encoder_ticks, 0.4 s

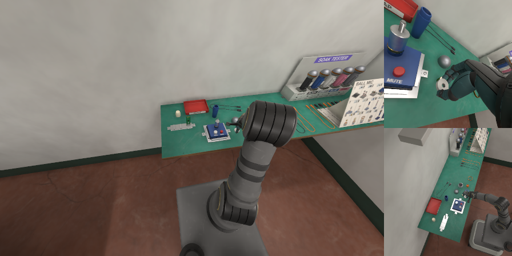R joints 21 18 -10 123 28 2 -25, 444 -220 855, 0 -1 -100, 84 -55 0, 25, tips 12 17 105, 21 55 105, 6 55 106. Torso joints 503. Base. Camera 14 144 1470, 62 -12 -78, -18 -98 0
2292,2256,1935,3445,2367,2072,1768,25,12,17,105,21,55,105,6,55,106,503,0,0,2048

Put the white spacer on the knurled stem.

2015,2207,1772,3362,2251,2216,1870,10,13,23,104,20,52,105,6,52,105,503,0,0,2048
